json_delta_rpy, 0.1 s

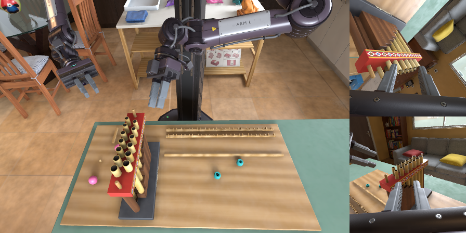R 528 -115 288, 50 85 -17, 86 -50 0, 20. L 512 105 287, 80 6 -60, 35 76 55, 38. Base. Camera 831 310 662, -59 -28 -76, -37 93 -5

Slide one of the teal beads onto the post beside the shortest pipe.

{"left": {"position": {"x": -4.8, "y": 21.6, "z": -10.0}, "rotation": {"roll": 6.9, "pitch": 2.6, "yaw": -5.1}}}
